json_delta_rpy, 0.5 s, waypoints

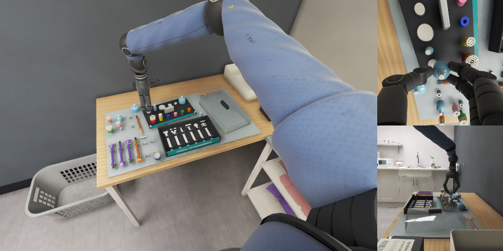R 946 -116 87, -2 0 -100, -98 21 2, 28, tips 0 -26 177, 15 25 178, -15 24 178. Camera 133 -34 757, 63 -26 -73, -38 -93 0

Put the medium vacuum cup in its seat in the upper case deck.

{"arm": {"position": {"x": 19.6, "y": -3.8, "z": -15.0}, "rotation": {"roll": -0.3, "pitch": -0.9, "yaw": -0.3}, "grip": 0.09, "thumb": {"thumb_x": 0.0, "thumb_y": 6.7, "thumb_z": -1.9}, "index": {"index_x": 0.0, "index_y": -5.4, "index_z": -1.4}, "middle": {"middle_x": 0.0, "middle_y": -4.0, "middle_z": -1.0}}}
